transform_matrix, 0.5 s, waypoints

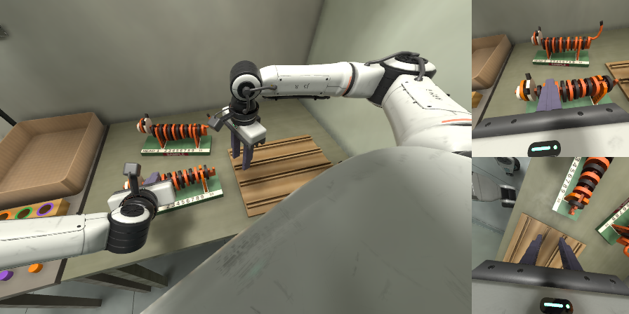R 403 -280 159, 3 -1 -100, 100 -7 3, 45. L 522 -42 140, 77 -28 -56, -35 -94 -1, 0. Base. Head -38 49. Camera 130 -48 589, 52 -40 -76, -61 -79 0
right matrix: 0.072 0.997 0.027 0.403 0.997 -0.072 -0.008 -0.280 -0.006 0.028 -1.000 0.159; gripper: 0.045
left matrix: 0.527 -0.349 0.775 0.522 -0.204 -0.937 -0.283 -0.042 0.825 -0.009 -0.565 0.140; gripper: 0.000
base: 0.000 0.000 0.000
head: -0.661 0.861

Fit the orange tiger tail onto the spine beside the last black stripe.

right matrix: -0.299 0.954 0.018 0.346 0.954 0.299 -0.001 -0.356 -0.006 0.017 -1.000 0.156
left matrix: 0.540 -0.348 0.767 0.521 -0.208 -0.938 -0.279 -0.042 0.816 -0.010 -0.578 0.134
